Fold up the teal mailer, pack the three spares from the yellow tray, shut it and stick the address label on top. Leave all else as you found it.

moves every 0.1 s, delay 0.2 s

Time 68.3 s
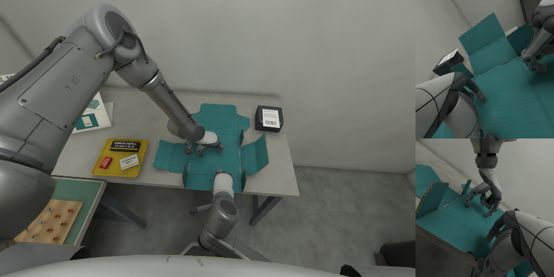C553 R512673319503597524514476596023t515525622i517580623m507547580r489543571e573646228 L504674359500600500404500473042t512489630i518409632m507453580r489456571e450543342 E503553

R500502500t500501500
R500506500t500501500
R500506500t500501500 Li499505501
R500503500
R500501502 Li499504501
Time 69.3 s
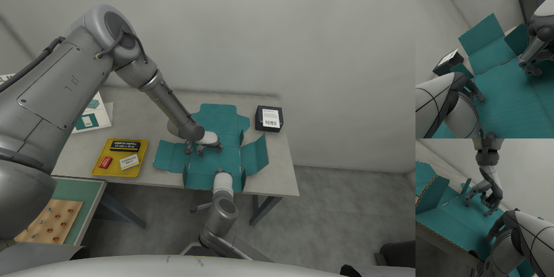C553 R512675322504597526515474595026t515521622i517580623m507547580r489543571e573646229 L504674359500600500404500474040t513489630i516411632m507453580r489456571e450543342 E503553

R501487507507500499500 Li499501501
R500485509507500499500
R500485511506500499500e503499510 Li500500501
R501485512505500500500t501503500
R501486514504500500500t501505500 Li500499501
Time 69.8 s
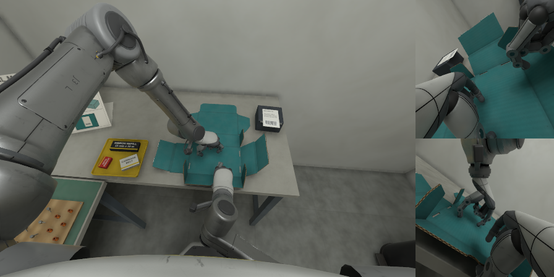C553 R513668326506592538514462591029t514518622i517580623m507547580r489543571e574646230 L504674359500600500404500474040t513488630i516411632m507453580r489456571e450543342 E503553

R501488515504500499500t501507499 Lt500500501
R500490516501500500500t501508499 Lt500501500i500499501
R499492517495500501500t501508499
R498496516491500501500t501508499 Li500498501
R496501513487500502500t501508499e489500523 Lt500501501
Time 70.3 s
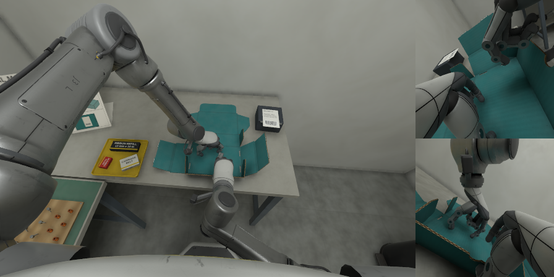C553 R513662333506591542514458590029t514518622i517580623m507547580r489543571e574646236 L504674359500600500404500473040t513488630i516411632m507453580r489456571e450543342 E503553

R495504510485500503500t501508499e494498529 Li501497501
R496505506486500502500e500497530
R498505504490500501500e503497523 Li500497501
R499503502e502498512 Lt499502501i500496501
R499501500498500500500 Lt499503501
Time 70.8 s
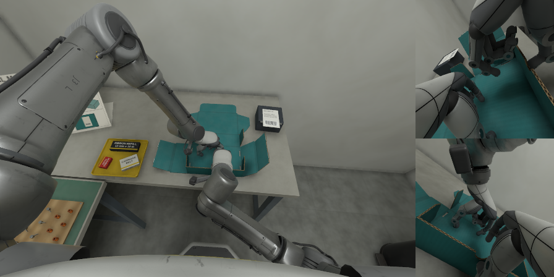C553 R512663338503598520515480597025t515522622i517580623m507547580r489543571e571645248 L504674359500600500404500473040t513488630i516411632m507453580r489456571e450543342 E503553

Li500495501
R500501501
Rt501503500i502497501m499496499r500495500
Ri504494503m498498504r498499506 Lt499504500i500494500
Ri504497503m498503509r498501508
Ri504494502m499503509r498502509 Li500493500
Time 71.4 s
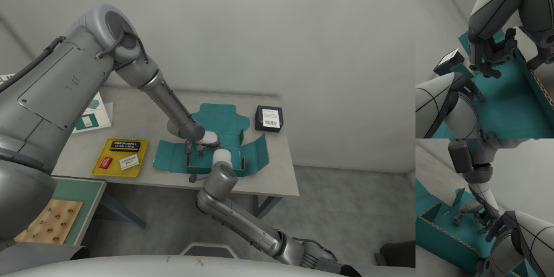C553 R511664338503598517515482597024t515523622i517580623m507546580r489542572e571645251 L504674359500600500404500473040t513488630i516411632m507453580r489456571e450543342 E503553

Ri503498503m500504509r499503509 Lt499504501
Rm501505509r500503509
Ri501502503m500505509r500504509 Li501493501
Ri500504503m500506509r500505509 Lt499505502
Ri500504503m500507508r500506509 Li501492501
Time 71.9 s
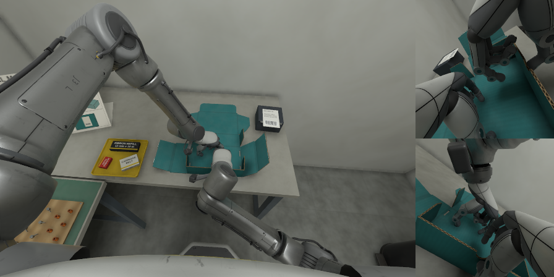C553 R511664338503598517515482597023t515523622i523574629m505549593r487544585e571645251 L504674359500600500404500473040t513488630i516410631m507453580r489456571e450543342 E503553

Ri500504502m501507508r501506508
Ri500504502m501508508r501507508 Lt499506501
Ri500505502m500509508r501508508 Li500493501
Ri500505502m500509507r500508508 Lt499506501
Ri500505502m500510507r500509507 Lt499507501
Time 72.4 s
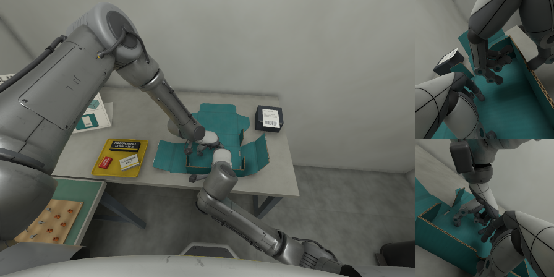C553 R511664338503598517515482597031t515523622i523580633m506560607r488553599e571645251 L504674359500600500404500473041t513488631i517409632m507453580r489456571e451543342 E503553

R500502501498500501500i500505502m500511506r500510507e502499504
R500505502496500502500i500505501m500511506r500510506e504498509
R501505503495500502500i500505501m500512505r500511505e505497511
R501503502496501501500i500505501m500512504r500511505e505497511 Lt499508500
R500502501496501501500i500504501m500511504r500509504 Li499492500
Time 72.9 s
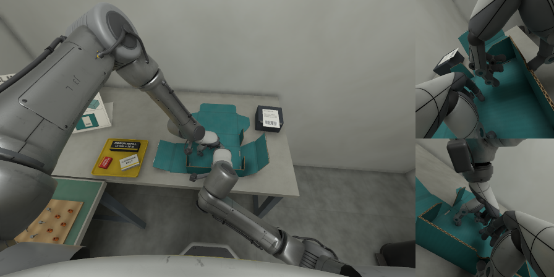C553 R511665338501599515515485598042t515524622i524588636m506576618r488568612e572644253 L504674359500600500404500473041t513488631i517409632m507453580r489456571e451543342 E503553

R500502501496500501500i500505501m500508503r500507504
R500502501496500501500i500505500m500505503r500505503 Lt499508501
R499503501496501502500i500506500m500504503r500504503
R499503501497501502500i500506500m500503503r500503503e501498506
R500502501497500501500i500505500m500504503r501503503
